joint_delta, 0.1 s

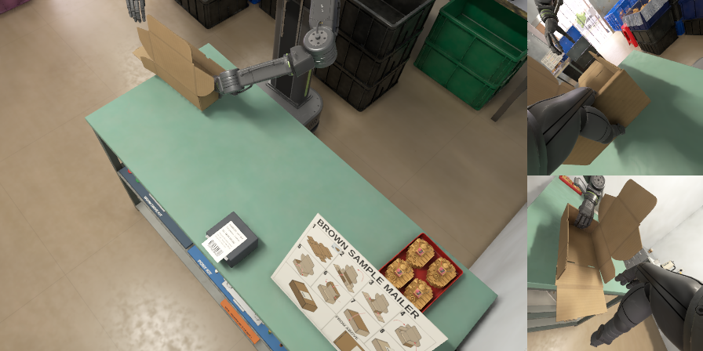R joints 101 73 -107 107 110 -40 -27, 511 -256 988, 9 11 -99, 63 77 14, 81, tips 12 -11 103, 18 88 105, 3 90 105, -11 90 102, -24 88 86. L joints 85 44 -104 83 128 -55 -75, 520 151 876, 0 -3 -100, 11 99 -3, 3, tips 13 -32 104, 18 -48 105, 3 -47 105, -11 -46 102, -24 -44 92. Torso joints 715. Base. Camera 1155 923 2084, -37 -31 -88, -69 72 4

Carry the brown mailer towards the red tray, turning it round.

R500500500499501500498500t500500500i500502500m500500500r500500500l500501499 L500501501501501501499497t502462475i497526484m501512494r501503499l501502499 B500517485
